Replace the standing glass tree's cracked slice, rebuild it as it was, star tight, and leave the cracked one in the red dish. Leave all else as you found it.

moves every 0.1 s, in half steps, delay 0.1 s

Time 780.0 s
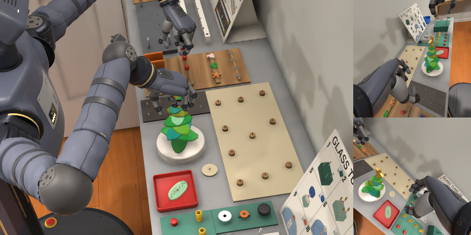C545 R482729487501600500594499535040t515519624i523574625m506575626r490540566l478539559e438695402 L481747567477594474424499565025t516481607i516425608m507457574r491460566l478461560e420732646

R501500490500492500500 L500488502500496500500
hold
hold
R500500500
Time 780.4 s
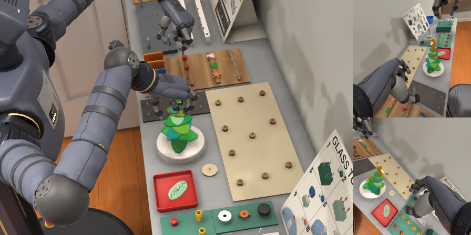C545 R483729485500600500592499540040t515519624i523574625m506575626r490540566l478539559e436698399 L481745568478594473422499562025t516481607i516425608m507457574r491460566l478461560e419730647

hold
hold
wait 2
R498498500
hold
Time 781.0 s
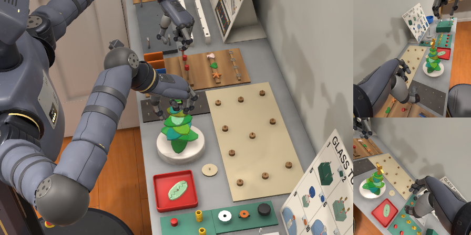C545 R483729485500600500592500540040t515519624i523574625m506575626r490540566l478539559e436698399 L481745568478594473422499562025t516481607i516425608m507457574r491460566l478461560e419730647

R498500500
hold
hold
hold
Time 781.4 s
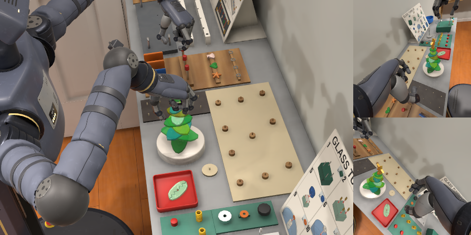C545 R482729485500600500592500540040t515519624i523574625m506575626r490540566l478539559e436698399 L481745568478594473422499562025t516481607i516425608m507457574r491460566l478461560e419730647

hold
hold
hold
hold
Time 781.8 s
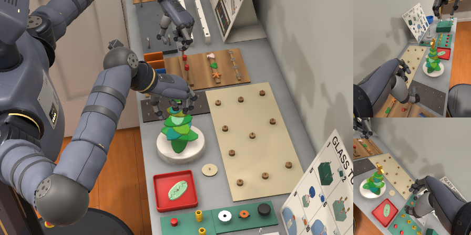C545 R482729485500600500592500540040t515519624i523574625m506575626r490540566l478539559e436698399 L481745568478594473422499563025t516481607i516425608m507457574r491460566l478461560e419730647

done
